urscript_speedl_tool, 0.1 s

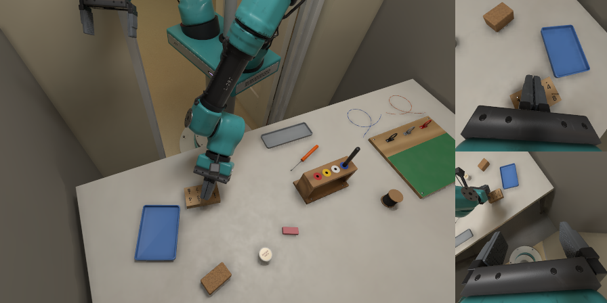R -266 388 611, -1 79 -62, -100 -1 1, 94. L -19 672 311, -26 66 -71, -94 0 34, 1. Camera 739, 5 83 56, 100 -6 0

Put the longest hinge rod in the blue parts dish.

speedl(in_tool([0.000, 0.000, 0.000, 0.00, 0.00, 0.00]), a=5) # right
rq_move(0) # right
speedl(in_tool([0.080, -0.001, -0.064, 0.00, 0.00, 0.00]), a=5) # left
rq_move(255) # left
